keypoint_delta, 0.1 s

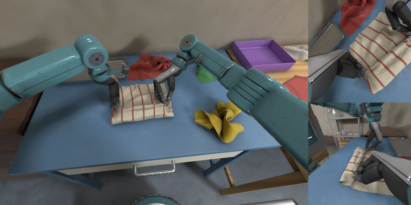R 41 449 328, 5 74 -68, -100 4 -3, 0, tips 14 38 125, 20 49 125, 5 46 124. L -147 450 312, 5 84 -54, 8 -54 -84, 0, tips 15 -41 126, 22 -51 126, 3 -48 126. Base. Head -6 54. Camera 1261, 0 81 58, 100 0 0

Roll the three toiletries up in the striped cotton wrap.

R501502500499499500499499500t503516495i499490496m499499500 L499500500500501500501501500t501485495i498510496m501504498 B500500500
